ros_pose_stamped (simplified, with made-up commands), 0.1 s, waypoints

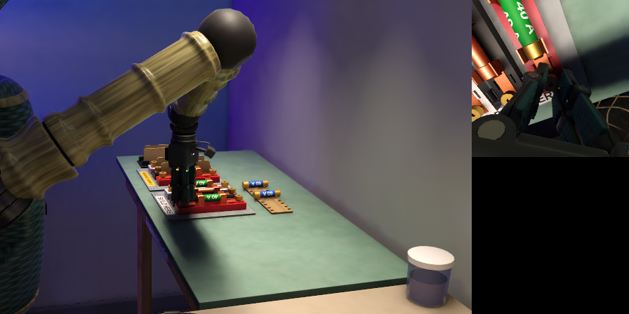R 598 186 56, 0 0 -100, -74 -67 0, 18. Base. Camera -19 -1398 621, 42 87 -26, 90 -43 3
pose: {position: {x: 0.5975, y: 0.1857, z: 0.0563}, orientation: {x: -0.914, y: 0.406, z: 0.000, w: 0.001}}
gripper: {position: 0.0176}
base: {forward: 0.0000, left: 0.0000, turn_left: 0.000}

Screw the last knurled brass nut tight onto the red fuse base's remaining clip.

pose: {position: {x: 0.5978, y: 0.1857, z: 0.0571}, orientation: {x: -0.852, y: 0.523, z: -0.003, w: -0.002}}
gripper: {position: 0.0010}
base: {forward: 0.0000, left: 0.0000, turn_left: -0.001}
